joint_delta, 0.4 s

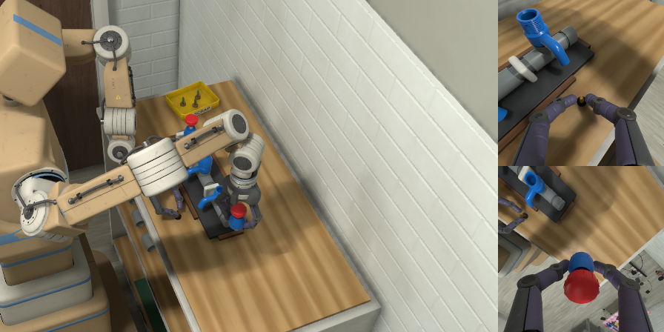R joints 142 24 -145 85 -64 46 -169, 450 -334 228, 0 0 -100, 62 -78 0, 31, tips 0 -24 145, 0 24 146. L joints 100 -14 -117 100 -42 -37 -119, 379 -120 45, 47 -47 -74, -71 -71 0, 12, tips 0 14 146, 0 -14 146. Torso joints 392. Base. Camera -47 -1191 1512, 34 58 -74, 91 -41 10

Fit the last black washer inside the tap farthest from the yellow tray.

R500500500500500500500485t500537480i500449466 L500500500500500500500488t500493500i500508500 B500500500
